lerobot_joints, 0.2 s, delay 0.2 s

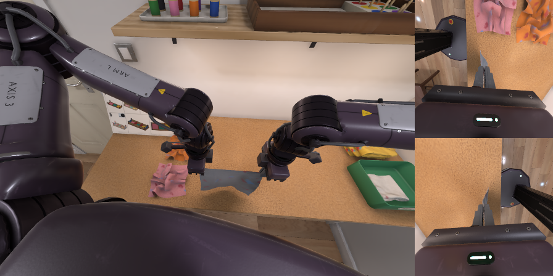R joints 115 38 -114 129 -71 10 78, 360 -126 258, 0 1 -100, -98 -18 0, 2. L joints 115 33 -111 135 -71 10 110, 319 100 258, 0 0 -100, 98 18 0, 2. Torso joints 808. Base. Camera 126 19 729, 57 15 -81, 26 -97 0
{"right_j1.pos": 115.1, "right_j2.pos": 38.2, "right_j3.pos": -113.9, "right_j4.pos": 129.0, "right_j5.pos": -71.4, "right_j6.pos": 9.9, "right_j7.pos": 78.3, "right_grip.pos": 2, "left_j1.pos": 114.6, "left_j2.pos": 32.9, "left_j3.pos": -110.9, "left_j4.pos": 134.6, "left_j5.pos": -70.9, "left_j6.pos": 9.6, "left_j7.pos": 109.8, "left_grip.pos": 2, "t1.pos": 807.7, "forward.pos": 0.0, "left.pos": 0.0, "turn_left.pos": 0.0}

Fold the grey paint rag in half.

{"right_j1.pos": 115.1, "right_j2.pos": 38.1, "right_j3.pos": -114.0, "right_j4.pos": 128.8, "right_j5.pos": -71.4, "right_j6.pos": 9.9, "right_j7.pos": 78.2, "right_grip.pos": 0, "left_j1.pos": 114.6, "left_j2.pos": 32.9, "left_j3.pos": -111.0, "left_j4.pos": 134.5, "left_j5.pos": -70.9, "left_j6.pos": 9.6, "left_j7.pos": 109.7, "left_grip.pos": 0, "t1.pos": 807.7, "forward.pos": 0.0, "left.pos": 0.0, "turn_left.pos": 0.0}
